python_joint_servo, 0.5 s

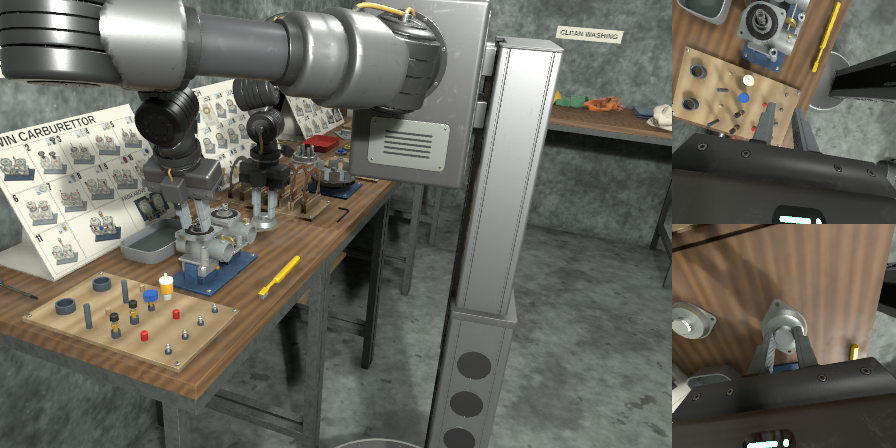R joints 86 24 -116 120 -67 -17 99, 395 -177 917, 0 1 -100, -99 10 0, 27. L joints 100 49 -110 136 -57 -3 85, 379 204 1048, 0 -34 -94, -100 0 0, 24. Torso joints 851. Base. Camera -20 986 1428, 18 -90 -40, -97 -23 6
right.servo_j([1.495, 0.425, -2.028, 2.093, -1.166, -0.303, 1.726])
right.gripper.move(0.027)
left.servo_j([1.746, 0.852, -1.920, 2.380, -0.989, -0.048, 1.481])
left.gripper.move(0.024)
torso.move(0.851)
base.move(0.000, 0.000, 0.000)

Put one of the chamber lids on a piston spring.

right.servo_j([1.733, 0.236, -1.934, 2.111, -1.214, -0.023, 2.215])
right.gripper.move(0.000)
left.servo_j([1.748, 0.851, -1.919, 2.380, -0.989, -0.046, 1.482])
